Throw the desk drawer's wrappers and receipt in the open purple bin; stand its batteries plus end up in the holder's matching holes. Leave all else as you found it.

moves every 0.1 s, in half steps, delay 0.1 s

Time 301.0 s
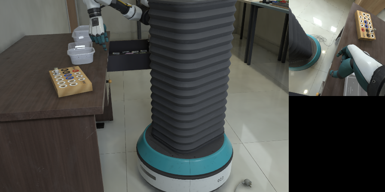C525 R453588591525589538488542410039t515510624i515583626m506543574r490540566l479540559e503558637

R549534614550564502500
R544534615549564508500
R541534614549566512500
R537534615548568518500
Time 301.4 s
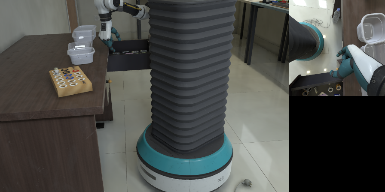C525 R462594615542575551452566442039t515510624i515583626m506543574r490540566l479540559e515556650

R531532614548568525500
R527532615547568533500
R521534614543566541500
R516538612537562547500
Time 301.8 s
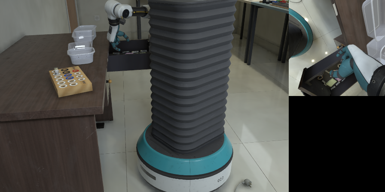C525 R468601637551570551423563491039t515510624i515583626m506543574r490540566l479540559e526550662

R509542613532556554500
R505550608522550560500
R499560602509542564500
R499570595495534564500
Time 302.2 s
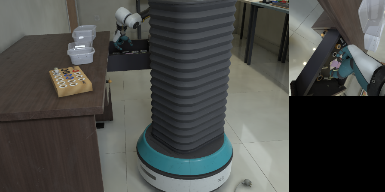C525 R469611659539580546409528529039t515510624i515583626m506543574r490540566l479540559e535541674

R497572582480526560500
R501566565472518551500
R503556547468514539500
R505542533470508527500
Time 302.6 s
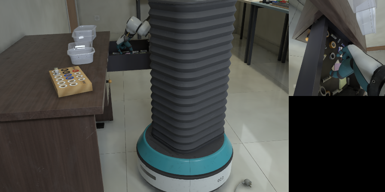C525 R468625672515595528408502540039t515510624i515583626m506543574r490540566l479540559e539531683

R505528521476506519500
R503514512485502510500
hold
R500500500
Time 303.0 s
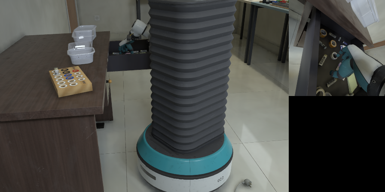C525 R468629675507598516409499542039t515510624i515583626m506543574r490540566l479540559e539527686

hold
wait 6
R498496497
hold
hold
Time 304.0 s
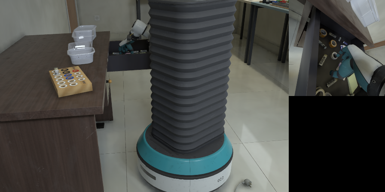C525 R468629675507598516409499542039t515510624i515583626m506543574r490540566l479540559e539528686

R501498497
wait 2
R491508480492504503500
R483518461485508506500
R482524456485508506500
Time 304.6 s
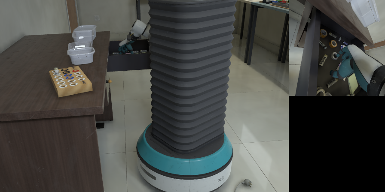C525 R467630672506599513410500543039t515510624i515583626m506543574r490540566l479540559e540530683

R489526469491504504500
R495526482
R497524488
R497518492
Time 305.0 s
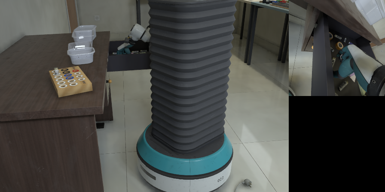C525 R465636666504600507411500546039t515510624i515583626m506543574r490540566l479540559e540536678

R499512496
hold
R501502497i501500500
hold
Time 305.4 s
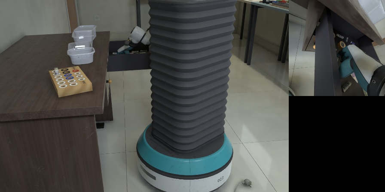C525 R465638666504600507411500546039t515510624i514584625m506543574r490540566l479540559e540537677

hold
Rt500505500i501495500
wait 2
Rt501505500i501495500
Ri501495500
Rt501500500i501499500
Rt501505500i501494500m500500499r500500499
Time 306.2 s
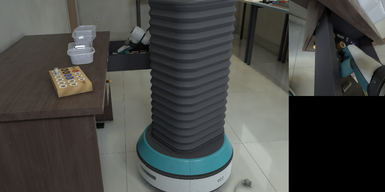C525 R464638666504600507411500546035t514513624i514582625m506543574r490540566l479540559e540537677

Rt501509499i501490499m500500497r500500497l500500498
Rt501512499i501487499
Rt501511499i501489499m500500497r500500497l501500497
Rt501512499i501488499m500500497r500500497
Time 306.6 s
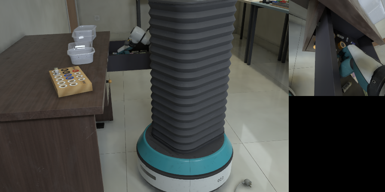C525 R464638666504600507411500546029t515516624i515578625m506543571r490540563l478540557e540537677

Rm500500497l501501498
Ri502488499m500500497r500500497l500501498
Rm500500497l500500498
Rt501512498m500500497r500501497l500500498
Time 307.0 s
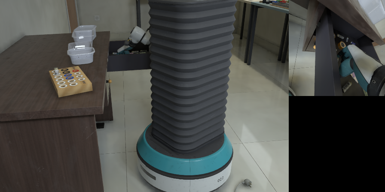C525 R464638666504600507411500546029t515517624i515577625m506544567r490540560l479541554e540537677

R502500499
R502484499m500501497r500501498l500501498
R503468501501498497500
R502452506513486487500
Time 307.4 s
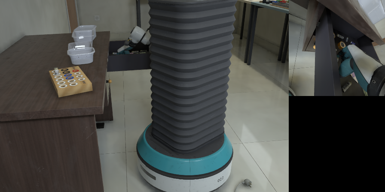C525 R465636666504600507411500546029t515517624i515577625m506544564r490541557l478541552e540535678

R503448515525470473500i501487498r500501499l500501499
R506454520535454455500
R513464523537444444500
R515472519534438436500r500502499
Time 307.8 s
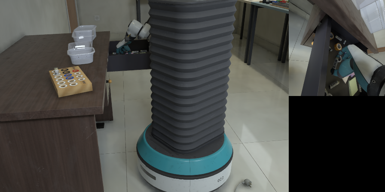C525 R466628670521594526405514527029t515517624i515577625m506545563r490542556l478542551e534530685

R517474518530434434500
R517474515524430433500
R517474515518428430500
R516472513511428430500
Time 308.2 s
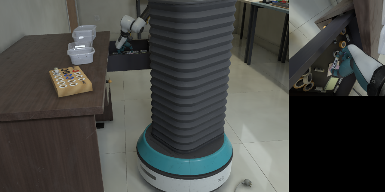C525 R470622675539573556415552491029t515517624i515577625m506545563r490543556l478542551e525528688

R512470511505426429500
R506468508499426431500
R498466504492424431500
R489462502486424432500
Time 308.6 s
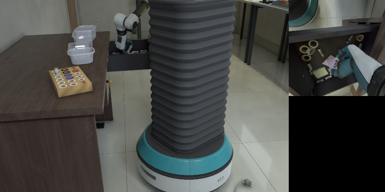C525 R472615679534552579468585458029t515517624i515577625m506545563r490543556l478542551e515525690

R483462500481424433500
R473458496477424434500
R468456495471424435500
R459452494466424439500
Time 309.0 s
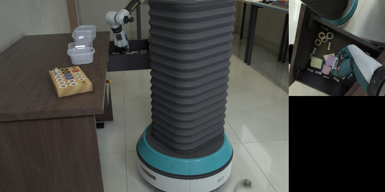C525 R467608679514554583531577445029t515517624i515577625m506545563r490543556l478542551e502520691

R455452494462426441500
R449450493459426443500
R447448490456426445500
R446450488450430452500
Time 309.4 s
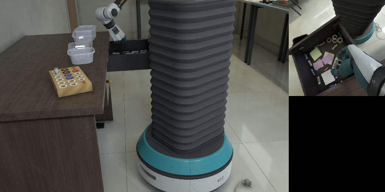C525 R458601677500570572576547455029t515517624i515577625m506545563r490543556l478542551e489513690

R444454489445430455500
R443460488443434462500
R445470487443438469500
R452486487448448477500
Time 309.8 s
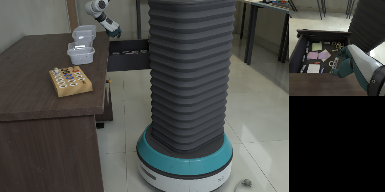C525 R446593673497593536599507490029t515517624i515577625m506545563r490543556l478542551e479505689

R464502490458460485500t502512498i501488498
R481518494474476491500
R493528497
R501528497
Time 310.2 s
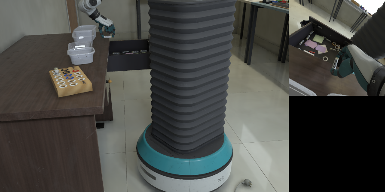C525 R441596672499599516600499508029t516517624i515577625m506545563r490543556l478542551e481514686

R503522498501500502500
R502514499
R502510499
hold
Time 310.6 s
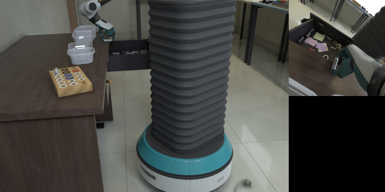C525 R441600671499599517600500508029t516517624i515577625m506545563r490543556l478542551e483520683

hold
R502500499
Rt499512499
hold
Rt500506499i501494499
R502498499t500500499i500500501
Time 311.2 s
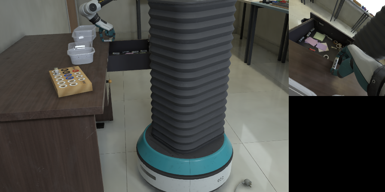C525 R441600671498599517600500508029t516517624i515577625m506545563r490543556l478542551e483520683

Rt500498500i500502500
R502496499t500496500i500504500
R502492499t500496500
R502486499
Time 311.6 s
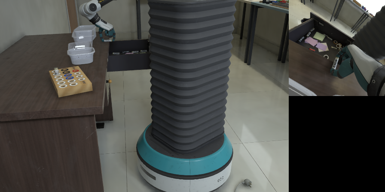C525 R441600671499599517600500508034t516514624i515581625m506545563r490543556l478542551e483519684

R502480499t500498500m500499503r500498502l500499502
R502472499m500499507r500499504l500499503
R501466497t499499501m500498507r500498507l500499503
R500462500m500500506l501498505
